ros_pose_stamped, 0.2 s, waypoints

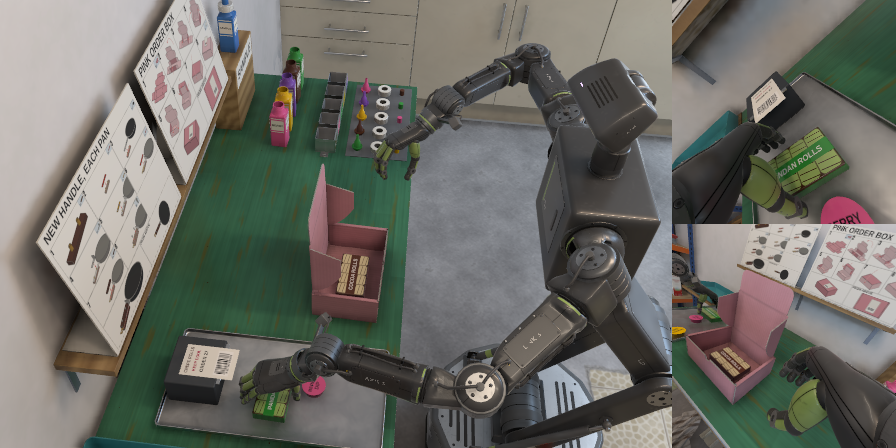R 438 -212 979, 10 40 -91, 93 30 23, 48, tips 15 15 124, 21 78 125, 4 79 125, -13 79 121, -28 81 109. L 656 359 835, 6 1 -100, -100 4 -6, 88, tips 15 5 125, 21 -98 125, 4 -98 125, -13 -99 121, -28 -99 105. Base. Camera 452 1118 2160, 7 -69 -72, -99 -12 2
right_pose: {position: {x: 0.4376, y: -0.2116, z: 0.9787}, orientation: {x: -0.560, y: -0.802, z: -0.196, w: 0.074}}
right_gripper: {position: 0.0479}
right_thumb: {thumb_x: 0.0150, thumb_y: 0.0155, thumb_z: 0.1243}
right_index: {index_x: 0.0210, index_y: 0.0782, index_z: 0.1252}
right_middle: {middle_x: 0.0037, middle_y: 0.0786, middle_z: 0.1253}
right_ring: {ring_x: -0.0129, ring_y: 0.0791, ring_z: 0.1212}
right_little: {little_x: -0.0278, little_y: 0.0810, little_z: 0.1091}
left_pose: {position: {x: 0.6563, y: 0.3589, z: 0.8353}, orientation: {x: -0.692, y: 0.721, z: -0.016, w: 0.024}}
left_gripper: {position: 0.0883}
left_thumb: {thumb_x: 0.0151, thumb_y: 0.0050, thumb_z: 0.1246}
left_index: {index_x: 0.0213, index_y: -0.0984, index_z: 0.1255}
left_middle: {middle_x: 0.0038, middle_y: -0.0983, middle_z: 0.1253}
left_ring: {ring_x: -0.0128, ring_y: -0.0988, ring_z: 0.1215}
left_little: {little_x: -0.0280, little_y: -0.0988, little_z: 0.1053}
base: {forward: 0.0000, left: 0.0000, turn_left: 0.000}

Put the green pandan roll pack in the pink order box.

right_pose: {position: {x: 0.4372, y: -0.2115, z: 0.9789}, orientation: {x: -0.559, y: -0.802, z: -0.197, w: 0.074}}
right_gripper: {position: 0.0480}
right_thumb: {thumb_x: 0.0147, thumb_y: 0.0158, thumb_z: 0.1245}
right_index: {index_x: 0.0210, index_y: 0.0780, index_z: 0.1252}
right_middle: {middle_x: 0.0037, middle_y: 0.0787, middle_z: 0.1253}
right_ring: {ring_x: -0.0129, ring_y: 0.0790, ring_z: 0.1212}
right_little: {little_x: -0.0278, little_y: 0.0804, little_z: 0.1091}
left_pose: {position: {x: 0.6558, y: 0.3589, z: 0.8261}, orientation: {x: -0.693, y: 0.721, z: -0.017, w: 0.026}}
left_gripper: {position: 0.0882}
left_thumb: {thumb_x: 0.0154, thumb_y: 0.0048, thumb_z: 0.1246}
left_index: {index_x: 0.0212, index_y: -0.0983, index_z: 0.1255}
left_middle: {middle_x: 0.0038, middle_y: -0.0985, middle_z: 0.1253}
left_ring: {ring_x: -0.0127, ring_y: -0.0990, ring_z: 0.1215}
left_little: {little_x: -0.0280, little_y: -0.0983, little_z: 0.1050}
base: {forward: 0.0000, left: 0.0001, turn_left: 0.000}
